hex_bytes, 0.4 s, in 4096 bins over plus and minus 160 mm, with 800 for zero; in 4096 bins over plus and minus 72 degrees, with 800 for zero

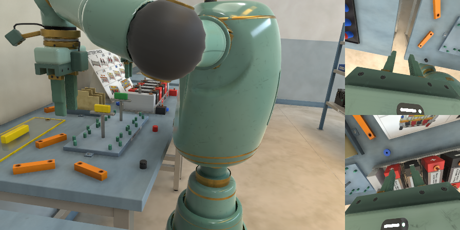R -220 243 1421, 1 100 0, 16 0 99, 41. L -209 162 530, 0 100 1, 14 -1 99, 34. Base. Camera 397, 2 30 95, 100 -5 0

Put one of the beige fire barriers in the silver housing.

A5535E8368027F67FCB3B800800800800800800B13800800800
